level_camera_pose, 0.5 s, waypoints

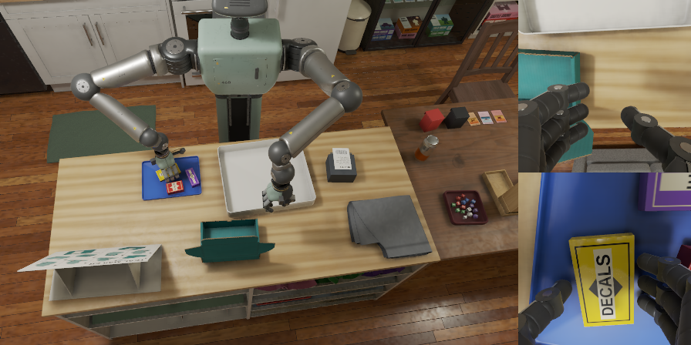R -344 1562 887, 1 100 0, 48 -1 -87, 65, tips 0 -42 145, 23 40 146, 0 41 147, -23 41 147. L 126 1326 622, 1 100 -1, 100 -1 6, 31, tips 0 25 145, 23 -23 146, 0 -24 147, -23 -24 147. Base. Camera 1584, 4 87 49, 100 -4 0
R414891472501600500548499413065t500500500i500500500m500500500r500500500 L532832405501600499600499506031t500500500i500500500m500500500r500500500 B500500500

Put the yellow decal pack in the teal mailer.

R414891472501600500547499412048t500509500i500490500m500491500r500491500 Li500501500
